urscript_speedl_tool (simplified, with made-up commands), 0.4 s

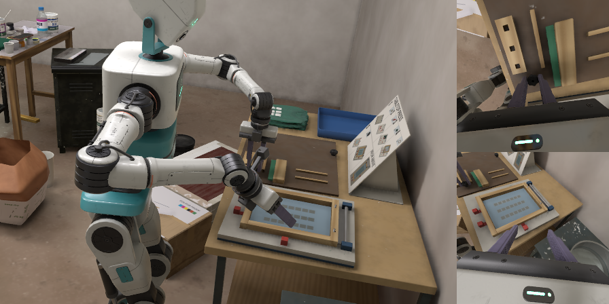R 202 727 1119, 55 71 45, 64 0 -77, 80. L 175 860 1623, 0 100 0, 97 0 -25, 29. Base. Camera 1719, 4 45 89, 100 -9 0

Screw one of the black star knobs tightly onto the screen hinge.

right: speedl(in_tool([0.000, 0.000, 0.000, 0.00, 0.00, 0.00]), a=5)
right: rq_move(95)
left: speedl(in_tool([0.000, 0.000, -0.111, 0.00, 0.00, 0.00]), a=5)
left: rq_move(253)
set_base([0.000, 0.000, 0.000])
